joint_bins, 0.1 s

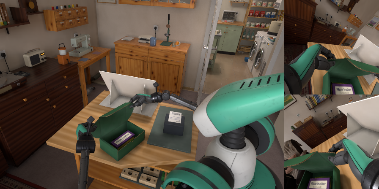R joints 54 44 -37 94 71 -40 61, 651 -118 167, 18 88 -44, 98 -20 -1, 0, tips 15 40 124, 24 53 125, 7 53 126, -10 41 57, -22 42 51. L joints 60 59 -51 103 62 -30 85, 633 154 174, 30 -85 -44, -94 -33 0, 0, tips 15 -42 124, 24 -53 125, 6 -55 125, -10 -41 57, -22 -40 52. Torso joints 231. Base. Camera -40 539 791, 59 -64 -49, -72 -69 3

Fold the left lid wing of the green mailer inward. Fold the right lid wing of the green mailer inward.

122 127 130 139 95 123 160 0 128 128 128 128 128 128 128 127 128 128 129 127 128 128 128 123 127 130 137 99 116 157 0 128 128 128 128 128 128 128 128 128 128 128 128 128 128 128 129 128 128 128
